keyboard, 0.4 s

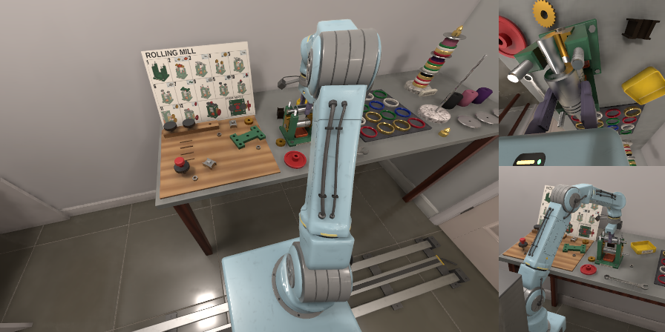R 204 421 641, 0 100 0, -24 0 97, 37. Base. Camera 556, 0 78 63, 100 0 0

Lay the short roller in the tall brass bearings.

> f13 s1 x37
